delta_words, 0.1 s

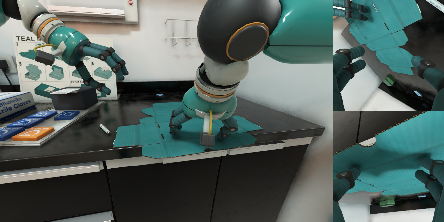R 79 160 288, 5 82 56, -98 -6 17, 86, tips 0 -52 145, 12 52 146, -12 50 147. L -142 49 357, 68 71 14, -69 57 44, 70, tips 0 44 144, 12 -43 145, -12 -43 145. Base. Head -3 20. Camera 180, 0 34 94, 100 0 0

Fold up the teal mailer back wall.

R right 7 down 5 near 6 tipnear 1 tipright 1 close 15t500500501i500489501m500500500 L right 0 open 1t500500500i500500500m500500500 B500500500
